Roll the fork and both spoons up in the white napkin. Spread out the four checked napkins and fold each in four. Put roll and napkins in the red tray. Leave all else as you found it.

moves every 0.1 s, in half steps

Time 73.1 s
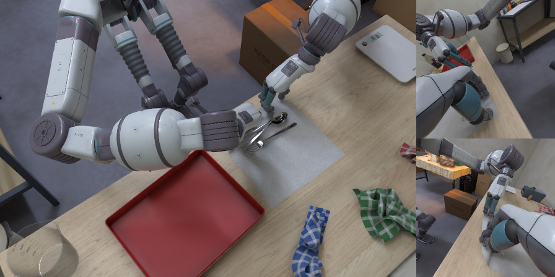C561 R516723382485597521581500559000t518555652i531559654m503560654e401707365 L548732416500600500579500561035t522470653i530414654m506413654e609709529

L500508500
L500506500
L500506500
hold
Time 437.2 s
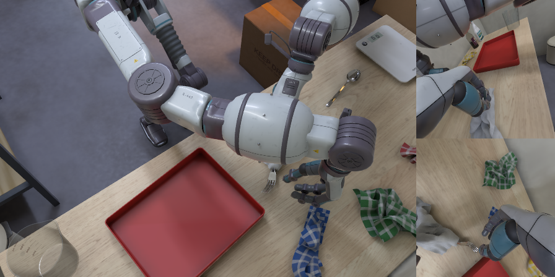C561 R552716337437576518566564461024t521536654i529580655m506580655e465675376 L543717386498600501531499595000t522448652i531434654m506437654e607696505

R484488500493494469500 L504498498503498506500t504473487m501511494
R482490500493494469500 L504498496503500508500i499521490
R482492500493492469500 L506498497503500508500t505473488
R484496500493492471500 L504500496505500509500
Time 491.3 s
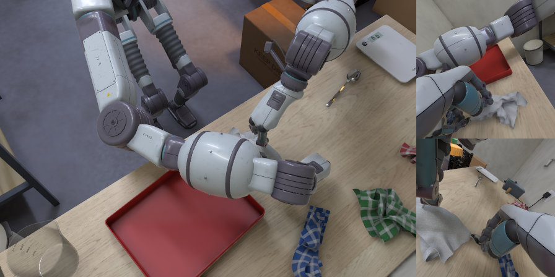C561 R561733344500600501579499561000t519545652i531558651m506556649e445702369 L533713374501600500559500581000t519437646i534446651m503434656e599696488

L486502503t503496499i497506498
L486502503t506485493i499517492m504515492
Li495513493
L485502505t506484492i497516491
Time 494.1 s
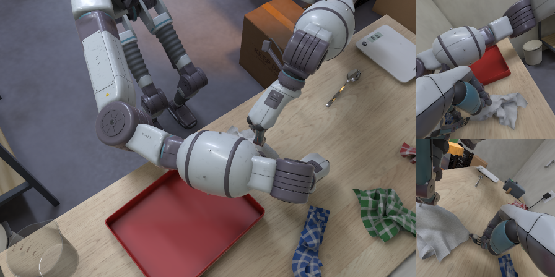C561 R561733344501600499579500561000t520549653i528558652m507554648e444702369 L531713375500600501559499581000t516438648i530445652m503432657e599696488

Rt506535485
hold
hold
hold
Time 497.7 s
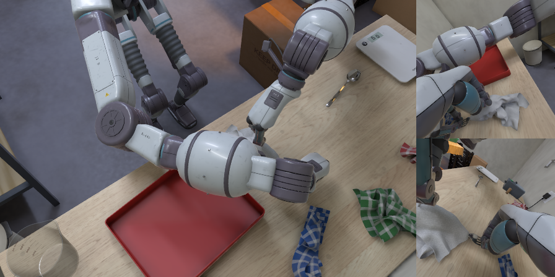C561 R561732344501600499579500561000t520549653i528559652m507554648e444702369 L531713375500600501559499581000t516438648i530446652m503432657e599696487

hold
hold
hold
hold
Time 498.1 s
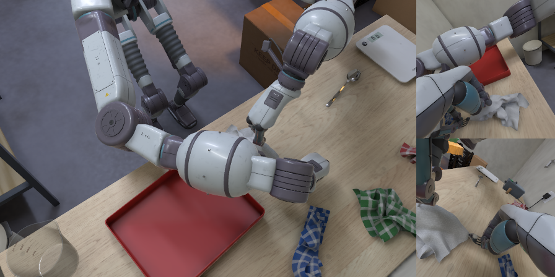C561 R561732344501600499579500561000t520549653i528559652m507554648e444702369 L531713375500600501559499581000t516438648i530446652m504432657e599696487

hold
hold
hold
hold
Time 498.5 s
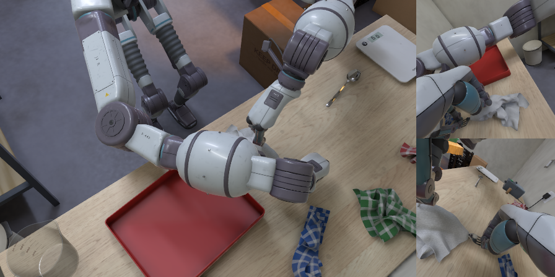C561 R561732344501600499579500561000t520549653i528559652m507554648e444702369 L531713375500600501559499581000t516438648i530446652m504432657e599696487

R503558488
hold
hold
hold
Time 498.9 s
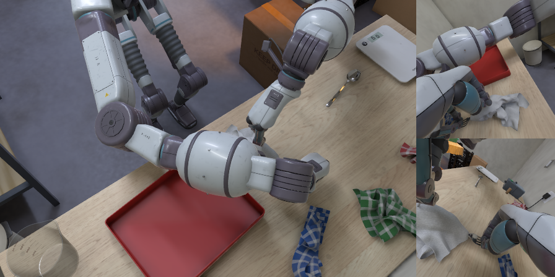C561 R561732344501600499579500561000t520549653i528559652m507554648e444702369 L531713375500600501559499581000t516438648i530446652m504432657e599696487

hold
hold
hold
hold
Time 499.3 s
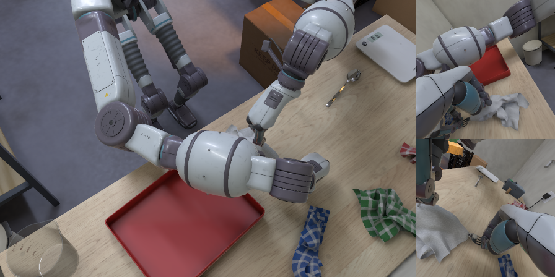C561 R561732344501600499579500561000t520549653i528559652m507554648e444702369 L531713375500600501559499581000t516438648i530446652m504432657e599696487

hold
hold
hold
hold
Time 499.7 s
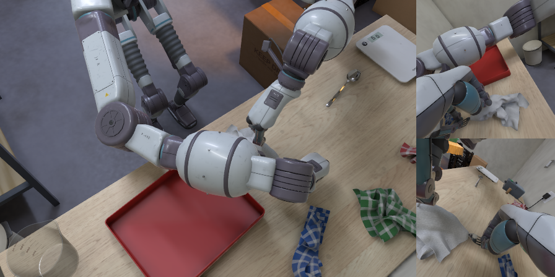C561 R561732344501600499579500561000t520549653i528559652m507554648e444702369 L531713375500600501559499581000t516438648i530446652m504432657e599696487

hold
hold
hold
hold
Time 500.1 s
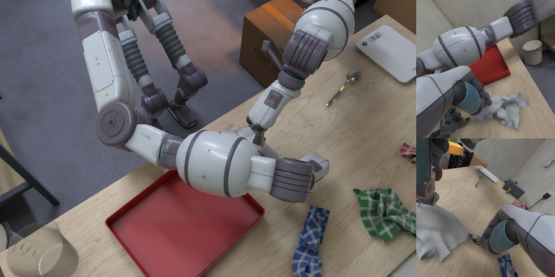C561 R561732344501600499579500561000t520549653i528559652m507554648e444702369 L531713375500600501559499581000t516438648i530446652m504432657e599696487

hold
hold
hold
hold
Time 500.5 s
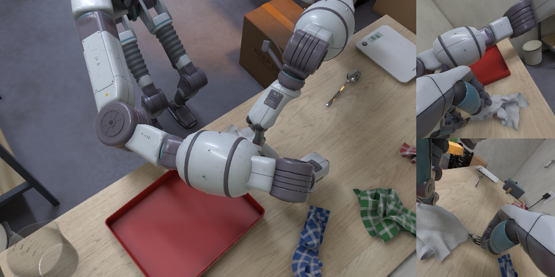C561 R561732344501600499579500561000t520549653i528559652m507554648e444702369 L531713375500600501559499581000t516438648i530446652m504432657e599696487

hold
hold
hold
hold
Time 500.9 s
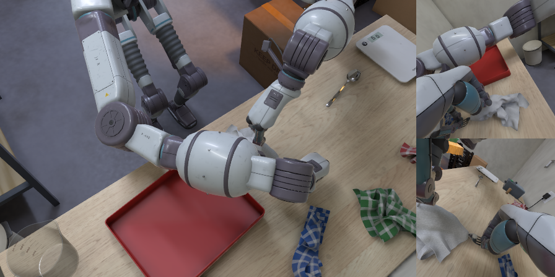C561 R561732344501600499579500561000t520549653i528559652m507554648e444702369 L531713375500600501559499581000t516438648i530446652m504432657e599696487

hold
hold
hold
hold
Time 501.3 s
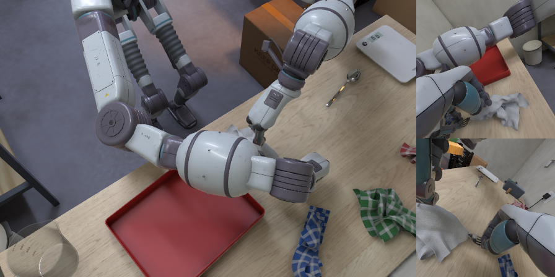C561 R561732344501600499579500561000t520549653i528559652m507554648e444702369 L531713375500600501559499581000t516438648i530446652m504432657e599696487

hold
hold
hold
hold
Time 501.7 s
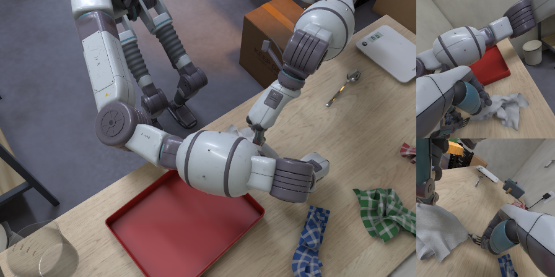C561 R561732344501600499579500561000t520549653i528559652m507554648e444702369 L531713375500600501559499581000t516438648i530446652m504432657e599696487

hold
hold
hold
hold
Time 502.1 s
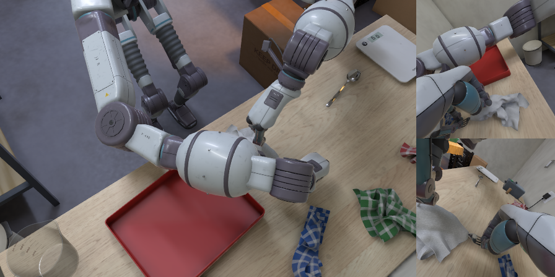C561 R561733344501600499579500561000t520549653i528559652m507554648e444702369 L531713375500600501559499581000t516438648i530446652m504432657e599696487

hold
hold
hold
hold
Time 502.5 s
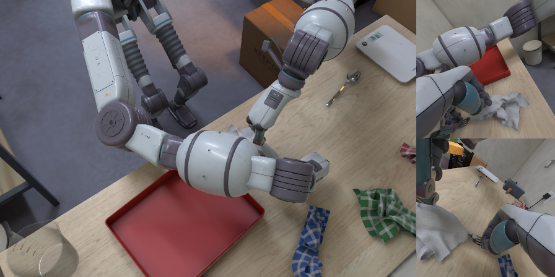C561 R561733344501600499579500561000t520549653i528559652m507554648e444702369 L531713375500600501559499581000t516438648i530446652m504432657e599696487

hold
hold
hold
hold
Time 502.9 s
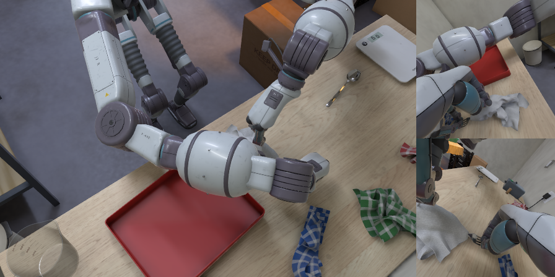C561 R561733344501600499579500561000t520549653i528559652m507554648e444702369 L531713375500600501559499581000t516438648i530446652m504432657e599696487

hold
hold
hold
hold
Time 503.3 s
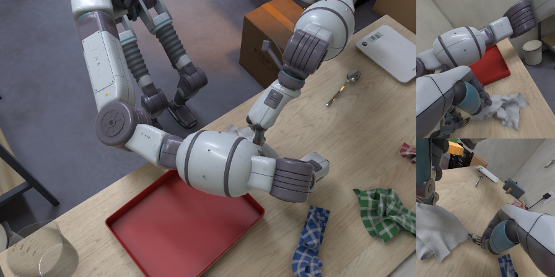C561 R561733344501600499579500561000t520549653i528559652m507554648e444702369 L531713375500600501559499581000t516438648i530446652m504432657e599696487

hold
hold
hold
hold
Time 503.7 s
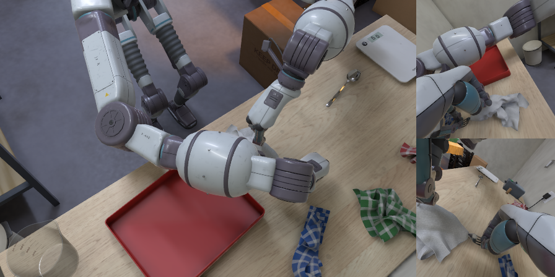C561 R561733345501600499579500561000t520549653i528559652m507554648e444702369 L531713375500600501559499581000t516438648i530446652m504432657e599696487

hold
hold
hold
hold
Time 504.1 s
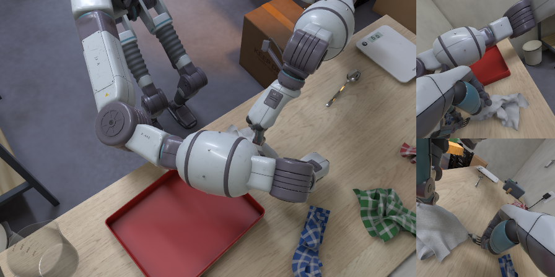C561 R561733345501600499579500561000t520549653i528559652m507554648e444702369 L531713375500600501559499581000t516438648i530447652m504432657e599696487

hold
hold
hold
hold
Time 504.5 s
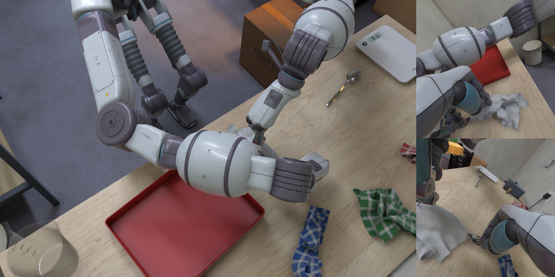C561 R561733345501600499579500561000t520549653i528559652m507554648e444702369 L531713375500600501559499581000t516438648i530447652m504432657e599696487

hold
hold
hold
hold
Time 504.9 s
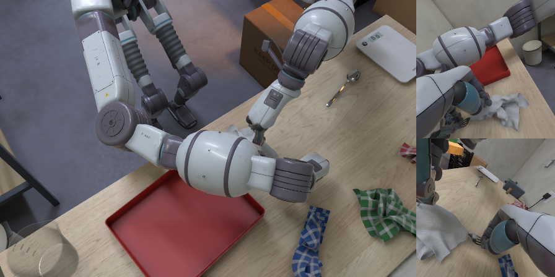C561 R561733345501600499579500561000t520549653i528559652m507554648e444702369 L531713375500600501559499581000t516438648i530447652m504432657e599696487

hold
hold
hold
hold
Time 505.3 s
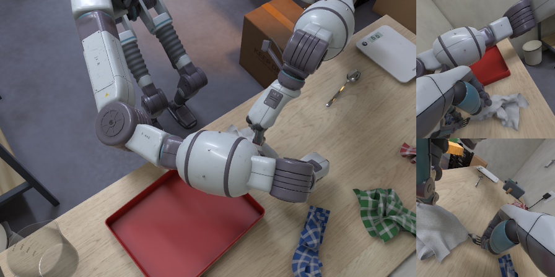C561 R561733345501600499579500561000t520549653i528559652m507554648e444702369 L531713375500600501559499581000t516438648i530447652m504432657e599696487

hold
hold
hold
hold
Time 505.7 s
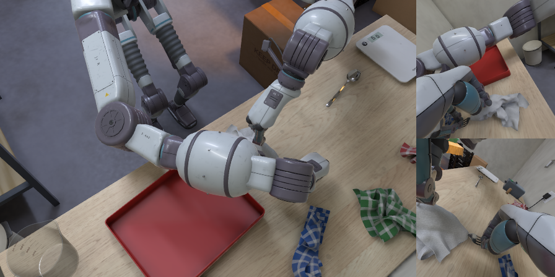C561 R561733345501600499579500561000t520549653i528559652m507554648e444702369 L531713375500600501559499581000t516438648i530447652m504432657e599696487

hold
hold
hold
hold
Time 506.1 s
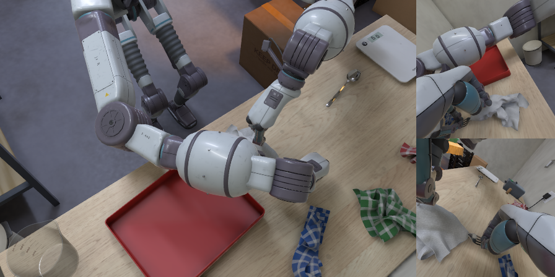C561 R561733345501600499579500561000t520549653i528559652m507554647e444702369 L531713375500600501559499581000t516438648i530447652m504432657e599696487

hold
hold
hold
hold
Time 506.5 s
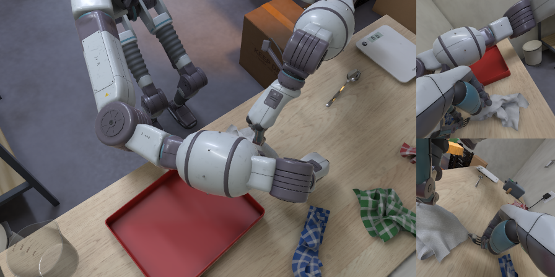C561 R561733345501600499579500561000t520549653i528559652m507554648e444702369 L531713375500600501559499581000t516438648i530447652m504433657e599696487

hold
hold
hold
hold
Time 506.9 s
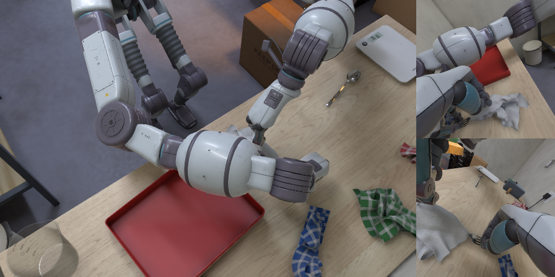C561 R561733345501600499579500561000t520549653i528559652m507554647e444702369 L531713375500600501559499581000t516438648i530447651m504432657e599696487

hold
hold
hold
hold
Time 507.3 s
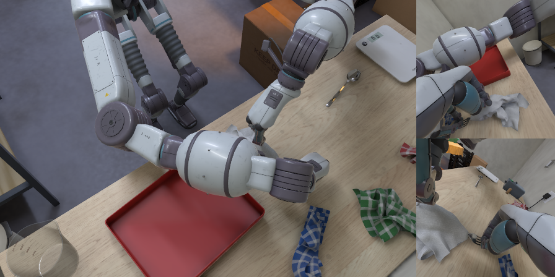C561 R561733345501600499579500561000t520549653i528559652m507554647e444702369 L531713375500600501559499581000t516438648i530447651m504433657e599696487

hold
hold
hold
hold
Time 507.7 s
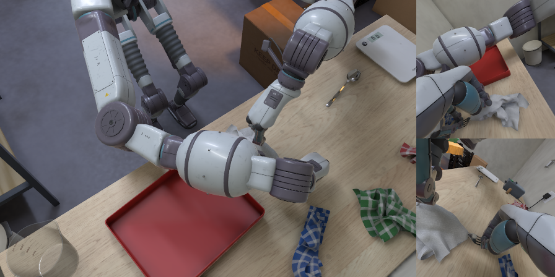C561 R561733345501600499579500561000t520549653i528559652m507554647e444702369 L531713375500600501559499581000t516438648i530447651m504432657e599696487

hold
hold
hold
hold
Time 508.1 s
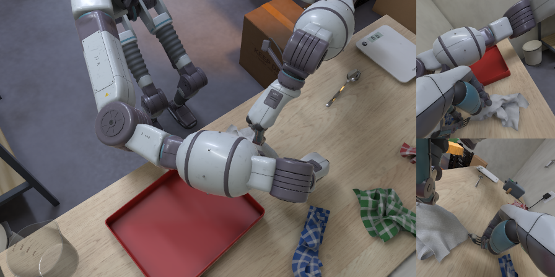C561 R561733345501600499579500561000t520549653i528559652m507554647e444702369 L531713375500600500559499581000t516438648i530447651m504432657e599696487

hold
hold
hold
hold
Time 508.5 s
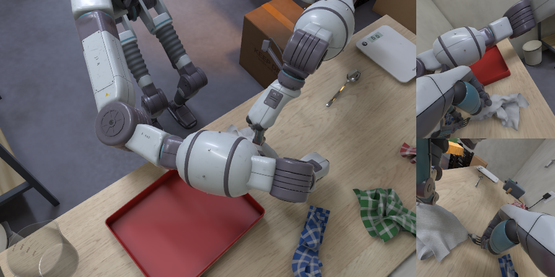C561 R561733345501600499579500561000t520549653i528559652m507553647e444702369 L531713375500600501559499581000t516438648i530447651m504433657e599696487

hold
hold
hold
hold
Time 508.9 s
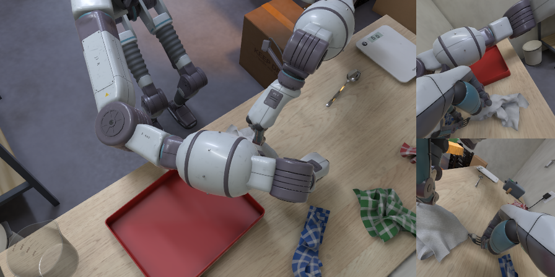C561 R561733345501600499579500561000t520549653i528559652m507553647e444702369 L531713375500600500559499581000t516438648i530447651m504433656e599696487

hold
hold
hold
hold
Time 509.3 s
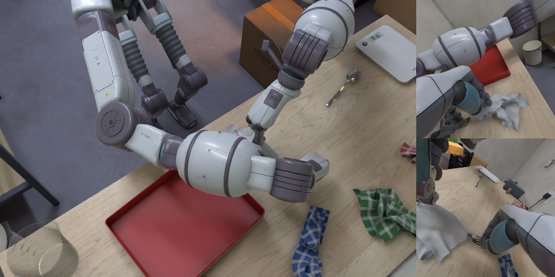C561 R561733345501600499579500561000t520549653i528559652m507553647e444702369 L531713375500600500559499581000t516438648i530447651m504433656e599696487

hold
hold
hold
hold
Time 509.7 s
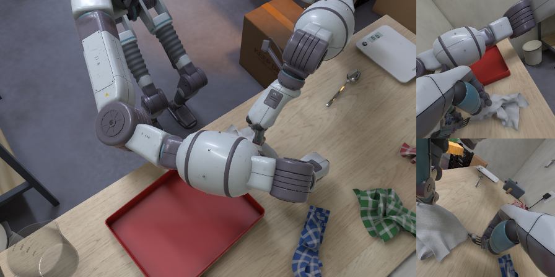C561 R561733345501600499579500561000t520549653i528559652m507553647e444702369 L531713375500600501559499581000t516438648i530447651m504433656e599696487

hold
hold
hold
hold
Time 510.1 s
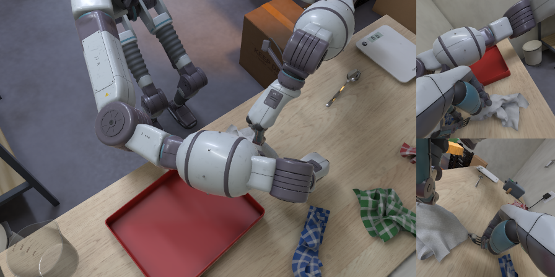C561 R561733345501600499579500561000t520549653i528559652m507553647e444702369 L531713375500600501559499581000t516438648i530447651m504433656e599696487

hold
hold
hold
hold
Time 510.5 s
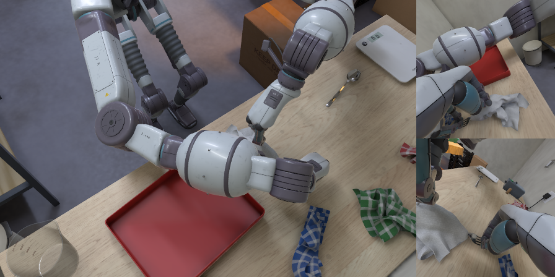C561 R561733345501600499579500561000t520549653i528559652m507553647e444702369 L531713375500600501559499581000t516438648i530447651m504433656e599696487

hold
hold
hold
hold
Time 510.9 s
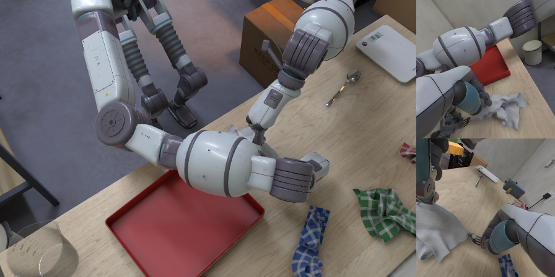C561 R561733345501600499579500561000t520549653i528559653m507553647e444702369 L531713375500600501559499581000t516438648i530447651m504433656e599696487

hold
hold
hold
hold
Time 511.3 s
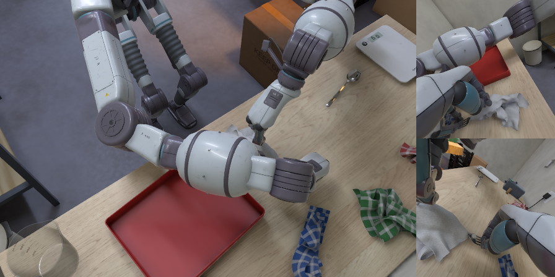C561 R561733345501600499579500561000t520549653i528559653m507553647e444702369 L531713375500600501559499581000t516438648i530447651m504433656e599696487

hold
hold
hold
hold
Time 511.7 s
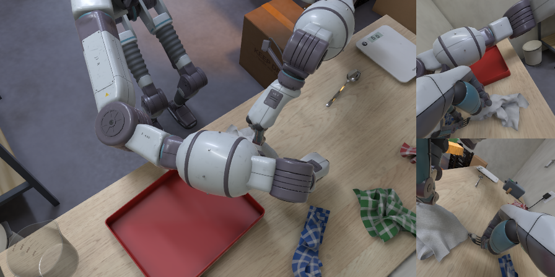C561 R561733345501600499579500561000t520549653i528559653m507553647e444702369 L531713375500600500559499581000t516438648i530447651m504433656e599696487

hold
hold
hold
hold
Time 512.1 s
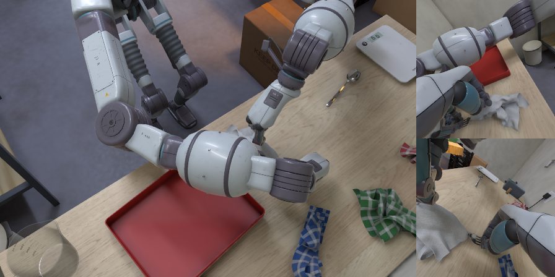C561 R561733345501600499579500561000t520549653i528559653m507553647e444702369 L531713375500600501559499581000t515439648i530447651m504433656e599696487

hold
hold
hold
hold
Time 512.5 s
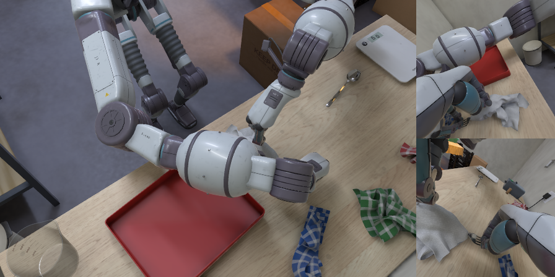C561 R561733345501600499579500561000t520549653i528559652m507553647e444702369 L531713375500600500559499581000t515439648i530447651m504433656e599696487

hold
hold
hold
hold
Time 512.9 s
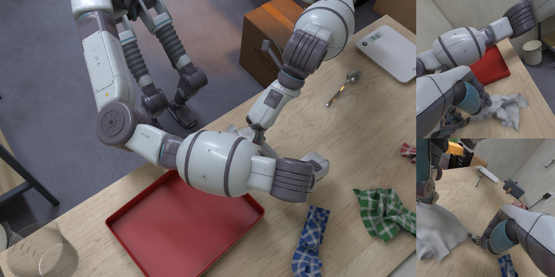C561 R561733345501600499579500561000t520549653i528559653m507553647e444702369 L531713375500600500559499581000t515439648i530447651m504433656e599696487

hold
hold
hold
hold
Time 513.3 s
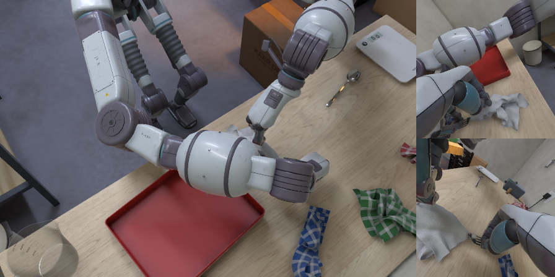C561 R561733345501600499579500561000t520548653i528559652m507553647e444702369 L531713375500600500559499581000t515439648i530447651m504433656e599696487

hold
hold
hold
hold
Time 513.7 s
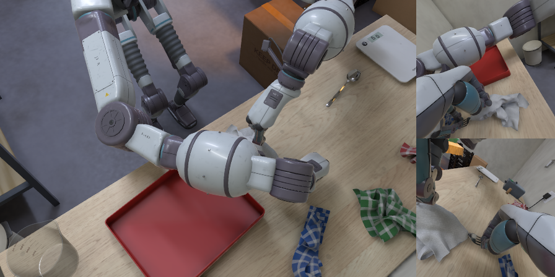C561 R561733345501600499579500561000t520548654i528559652m507553647e444702369 L531713375500600500559499581000t515439648i530447651m504433656e599696487

hold
hold
hold
hold
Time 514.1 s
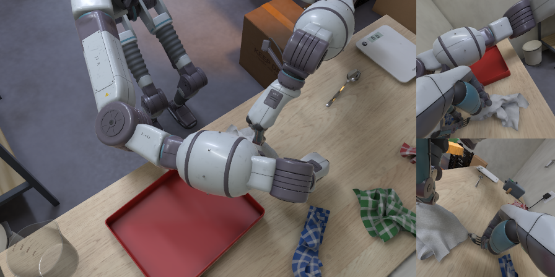C561 R561733345501600499579500561000t520548654i528559652m507553647e444702369 L531713375500600500559499581000t515439648i530447651m504433656e599696487

hold
hold
hold
hold
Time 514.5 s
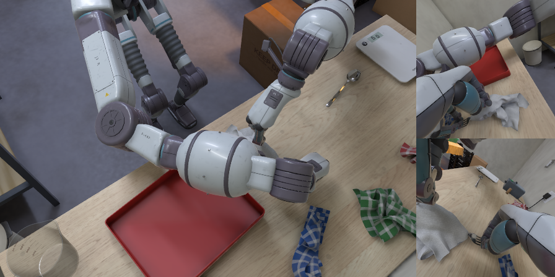C561 R561733345501600499579500561000t520548654i528559652m507553647e444702369 L531713375500600501559499581000t515439648i530448651m504433656e599696487

hold
hold
hold
hold
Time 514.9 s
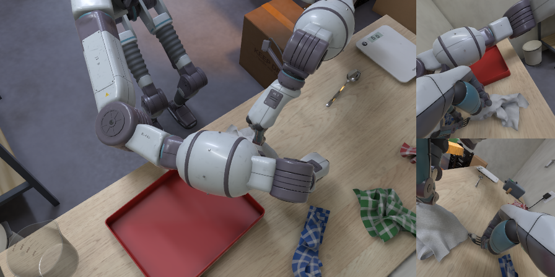C561 R561733345501600499579500561000t520548654i528559652m507553647e444702369 L531713375500600501559499581000t515439648i530448651m504433656e599696487

hold
hold
hold
hold
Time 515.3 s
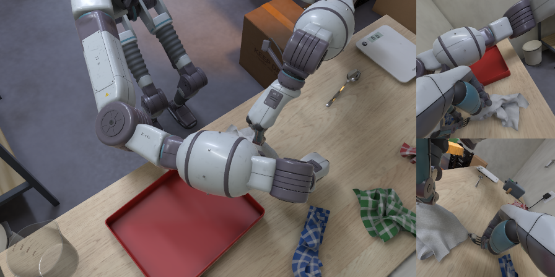C561 R561733345501600499579500561000t520548654i528559652m507553647e444702369 L531713375500600501559499581000t515439648i530448651m504433656e599696487

hold
hold
hold
hold
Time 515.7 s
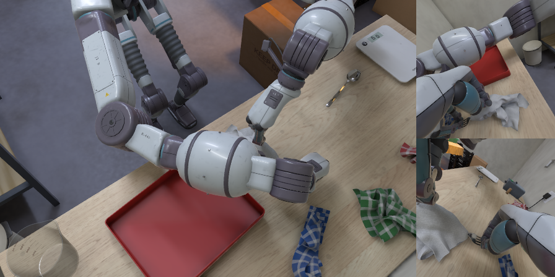C561 R561733345501600499579500561000t521548654i528559652m507553647e444702369 L531713375500600501559499581000t515439648i530448651m504433656e599696487

hold
hold
hold
hold
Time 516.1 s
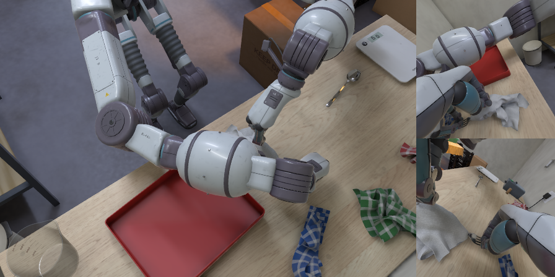C561 R561733345501600499579500561000t521548654i528559652m507553647e444702369 L531713375500600501559499581000t515439648i530448651m504433656e599696487

hold
hold
hold
hold
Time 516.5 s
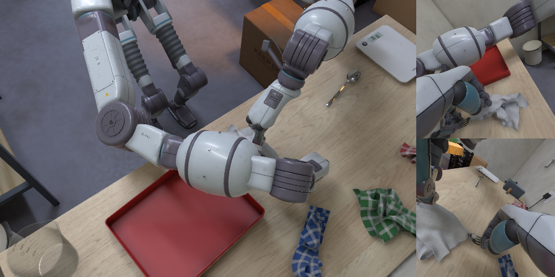C561 R561733345501600499579500561000t521548654i528559652m507553647e444702369 L531713375500600501559499581000t515439648i530448651m504433656e599696487

hold
hold
hold
hold
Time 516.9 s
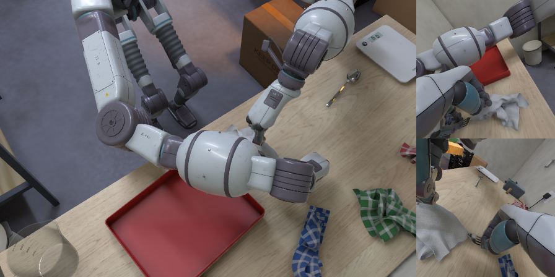C561 R561733345501600499579500561000t521548654i528559652m507553647e444702369 L531713375500600501559499581000t515439648i530448651m504433656e599696487

hold
hold
hold
hold
